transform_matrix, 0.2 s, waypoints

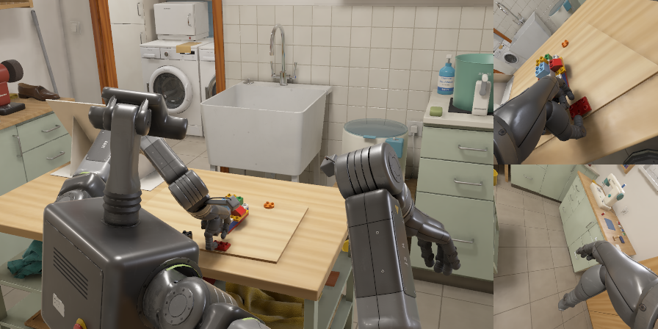R 330 -407 232, 0 0 -100, 98 -20 0, 96, tips 15 -12 123, 21 106 124, 4 106 125, -13 107 122, -28 104 102. L 391 165 16, 0 0 -100, -89 -45 0, 20, tips 16 -22 107, 17 -72 108, 6 -44 74, -10 -40 66, -22 -39 60. Base. Camera -296 -776 687, 60 71 -36, 76 -65 -3
right matrix: 0.197 0.980 0.000 0.330 0.980 -0.197 0.005 -0.407 0.005 -0.001 -1.000 0.232; gripper: 0.096; thumb: 0.015 -0.012 0.123; index: 0.021 0.106 0.124; middle: 0.004 0.106 0.125; ring: -0.013 0.107 0.122; little: -0.028 0.104 0.102
left matrix: 0.452 -0.892 0.002 0.391 -0.892 -0.452 -0.003 0.165 0.004 -0.001 -1.000 0.016; gripper: 0.020; thumb: 0.016 -0.022 0.107; index: 0.017 -0.072 0.108; middle: 0.006 -0.044 0.074; ring: -0.010 -0.040 0.066; little: -0.022 -0.039 0.060
base: 0.000 0.000 0.000

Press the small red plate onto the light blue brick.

right matrix: 0.197 0.980 0.002 0.330 0.980 -0.197 0.005 -0.407 0.005 0.001 -1.000 0.232
left matrix: 0.451 -0.892 0.003 0.392 -0.892 -0.451 -0.003 0.164 0.004 -0.001 -1.000 0.007; index: 0.016 -0.072 0.108; middle: 0.006 -0.044 0.075; little: -0.021 -0.039 0.059
